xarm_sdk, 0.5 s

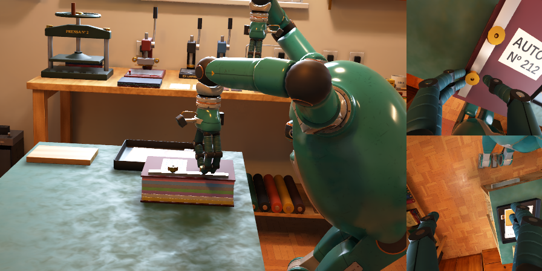R 308 -226 280, 0 0 -100, 0 100 0, 126, tips 0 -75 146, 12 74 147, -12 74 147. L 349 359 101, 1 0 -100, 58 -81 0, 31, tips 0 24 145, 12 -24 146, -12 -24 147. Base. Camera 79 1731 538, 19 -95 -25, -98 -21 5
right.set_servo_cartesian([308.5, -226.3, 280.4, 179.9, 0.1, -179.9])
right.set_gripper_position(850)
right.move_thumb(0.0, -74.9, 145.6)
right.move_index(11.5, 73.6, 146.7)
right.move_middle(-11.5, 73.6, 146.7)
left.set_servo_cartesian([349.1, 359.2, 100.9, 179.9, -0.5, 35.5])
left.set_gripper_position(206)
left.move_thumb(0.0, 24.1, 145.2)
left.move_index(11.5, -23.6, 146.3)
left.move_middle(-11.5, -23.5, 146.7)
base.move(0.0, 0.0, 0.0)

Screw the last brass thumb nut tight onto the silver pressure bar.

right.set_servo_cartesian([308.6, -226.0, 280.4, 179.9, 0.1, -179.9])
left.set_servo_cartesian([349.2, 359.2, 99.4, 179.8, -0.7, 34.8])
left.set_gripper_position(88)
left.move_thumb(0.0, 16.6, 145.2)
left.move_index(11.5, -16.1, 146.3)
left.move_middle(-11.5, -16.0, 146.7)
base.move(0.0, 0.1, 0.0)
